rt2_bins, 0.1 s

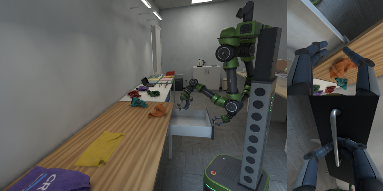R 253 -57 681, 80 47 -37, 32 19 93, 0, tips 0 -8 143, 12 8 145, -12 7 146. L 394 282 902, 20 1 -98, 31 95 8, 38, tips 0 28 145, 12 -27 147, -12 -27 147. Base. Camera -323 1438 1411, 69 -67 -27, -70 -71 -6

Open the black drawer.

0 128 128 128 128 128 128 198 128 124 129 128 129 129 128 130 129 128 128 128 128 128 128 177 128 128 128 128 128 128 128 128 128 128 128 128
